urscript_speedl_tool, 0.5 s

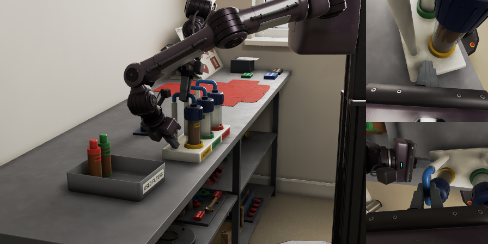R -1 391 1666, -15 91 -38, 33 41 85, 11. L -31 530 1635, 42 76 49, 76 0 -65, 0. Base. Camera 582, 0 27 96, 100 1 0

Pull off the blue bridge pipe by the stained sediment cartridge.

speedl(in_tool([-0.001, -0.020, -0.047, 0.00, 0.00, 0.00]), a=5) # right
rq_move(255) # right
speedl(in_tool([-0.001, -0.001, 0.000, 0.00, 0.00, 0.00]), a=5) # left
rq_move(255) # left
set_base([0.000, 0.000, 0.000])
